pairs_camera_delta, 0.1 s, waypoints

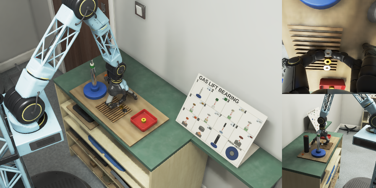R -131 57 2023, 0 72 69, 74 -46 49, 17, tips 0 -24 158, 30 107 169, 0 17 160, -30 107 170. Camera 2269, 0 -72 -69

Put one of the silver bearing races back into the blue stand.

position x=-1 y=-6 z=-5 rotation rx=-0.2 ry=-0.1 rz=+0.1 grip=-15 thumb thumb_x=+0 thumb_y=+4 thumb_z=-2 index index_x=+0 index_y=-12 index_z=+6 middle middle_x=+0 middle_y=-8 middle_z=-3 ring ring_x=+0 ring_y=-11 ring_z=+6
